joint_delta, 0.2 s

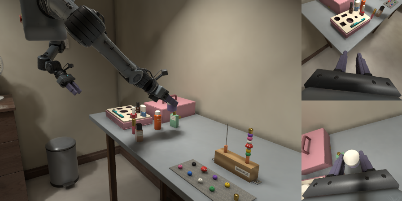R joints 13 74 -57 110 8 -32 -104, 496 -391 157, 78 1 -62, 1 -100 0, 45. L joints 21 58 -127 136 59 -26 -173, 141 103 147, 50 -54 -68, -73 -68 0, 29. Torso joints 538. Base. Camera -67 -1310 453, 43 87 -26, 90 -44 -1

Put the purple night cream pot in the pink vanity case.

R494489475556537469449490 L500500500502501499498500 T499 B500500500
